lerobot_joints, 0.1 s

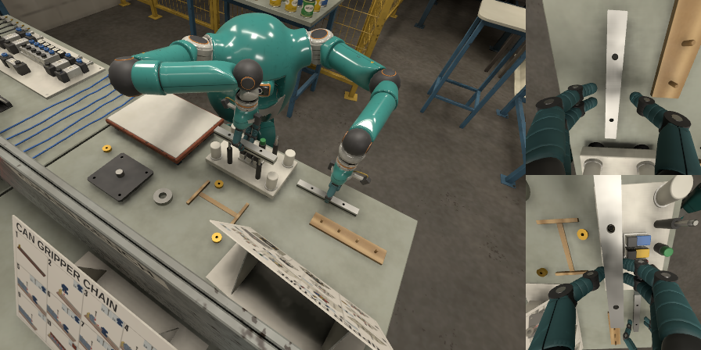R joints 118 69 -69 114 -70 97 123, 430 -152 165, -1 0 -100, -66 75 0, 18, tips 0 -17 145, 12 18 147, -12 18 146. L joints 112 45 -80 72 -83 88 4, 597 103 48, 0 0 -100, 67 -74 0, 46, tips 0 32 146, 12 -31 146, -12 -31 147. Torso joints 408. Base. Camera 993 -320 765, -57 24 -79, 29 95 8
{"right_j1.pos": 118.4, "right_j2.pos": 69.1, "right_j3.pos": -68.7, "right_j4.pos": 114.3, "right_j5.pos": -70.0, "right_j6.pos": 96.9, "right_j7.pos": 122.8, "right_grip.pos": 14, "right_thumb_x.pos": 0.0, "right_thumb_y.pos": -17.2, "right_thumb_z.pos": 145.2, "right_index_x.pos": 11.5, "right_index_y.pos": 17.6, "right_index_z.pos": 146.6, "right_middle_x.pos": -11.5, "right_middle_y.pos": 17.8, "right_middle_z.pos": 146.4, "left_j1.pos": 112.3, "left_j2.pos": 44.9, "left_j3.pos": -79.5, "left_j4.pos": 72.4, "left_j5.pos": -83.4, "left_j6.pos": 87.7, "left_j7.pos": 3.9, "left_grip.pos": 36, "left_thumb_x.pos": 0.0, "left_thumb_y.pos": 32.1, "left_thumb_z.pos": 145.6, "left_index_x.pos": 11.5, "left_index_y.pos": -30.6, "left_index_z.pos": 146.3, "left_middle_x.pos": -11.5, "left_middle_y.pos": -30.8, "left_middle_z.pos": 146.7, "t1.pos": 408.0, "forward.pos": 0.0, "left.pos": 0.0, "turn_left.pos": 0.0}

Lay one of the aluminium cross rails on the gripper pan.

{"right_j1.pos": 118.1, "right_j2.pos": 69.1, "right_j3.pos": -68.9, "right_j4.pos": 114.6, "right_j5.pos": -70.4, "right_j6.pos": 96.7, "right_j7.pos": 123.0, "right_grip.pos": 3, "right_thumb_x.pos": 0.0, "right_thumb_y.pos": 7.7, "right_thumb_z.pos": 132.8, "right_index_x.pos": 11.5, "right_index_y.pos": -1.6, "right_index_z.pos": 138.9, "right_middle_x.pos": -11.5, "right_middle_y.pos": -1.4, "right_middle_z.pos": 138.7, "left_j1.pos": 112.3, "left_j2.pos": 44.9, "left_j3.pos": -79.5, "left_j4.pos": 72.4, "left_j5.pos": -83.4, "left_j6.pos": 87.7, "left_j7.pos": 3.9, "left_grip.pos": 36, "left_thumb_x.pos": 0.0, "left_thumb_y.pos": 31.6, "left_thumb_z.pos": 145.5, "left_index_x.pos": 11.5, "left_index_y.pos": -30.7, "left_index_z.pos": 146.2, "left_middle_x.pos": -11.5, "left_middle_y.pos": -30.9, "left_middle_z.pos": 146.6, "t1.pos": 408.0, "forward.pos": 0.1, "left.pos": 0.1, "turn_left.pos": 0.0}
